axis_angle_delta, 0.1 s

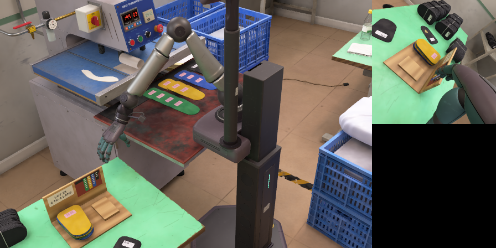R 323 440 195, 3 1 -100, -5 100 0, 96, tips 15 -18 120, 21 112 122, 4 112 122, -12 112 119, -28 109 98. Base. Camera -865 1188 1296, 58 -57 -58, -72 -69 -5

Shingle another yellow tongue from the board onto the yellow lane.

position: -1.8 7.3 -0.1; rotation: -0.07 0.05 -1.00 1.0; gripper: 9.6; thumb: 0.0 0.0 0.0; index: 0.0 0.0 0.0; middle: 0.0 0.0 0.0; ring: 0.0 0.0 0.0; little: -0.1 0.0 0.0
base: 0.0 0.0 0.0
